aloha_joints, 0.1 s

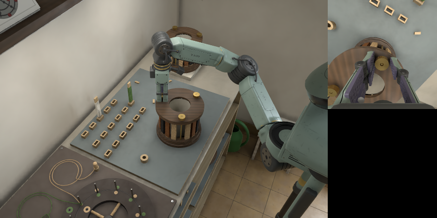R joints 41 109 -67 84 -72 114 -166, 732 34 1060, 0 0 -100, 59 -81 0, 32. Torso joints 600. Base. Camera 182 762 1916, 42 -56 -72, -80 -59 0
[0.721, 1.907, -1.168, 1.468, -1.250, 1.981, -2.892, 0.27, 0.600, 0.000, 0.000, 0.000]

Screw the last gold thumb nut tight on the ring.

[0.721, 1.908, -1.169, 1.467, -1.249, 1.981, -2.883, 0.27, 0.600, 0.000, 0.000, 0.000]
